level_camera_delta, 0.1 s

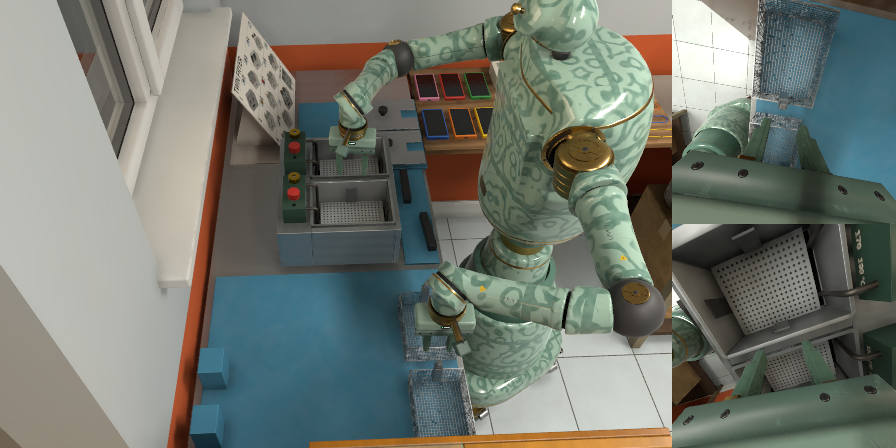R 30 1045 1111, -1 100 0, -100 -1 8, 50. L 198 1078 624, 0 100 1, -100 0 2, 36. Base. Camera 1226, -1 75 66, 100 1 0

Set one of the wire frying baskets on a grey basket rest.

R502500549500526499500 L507505480499494500500 B500500500
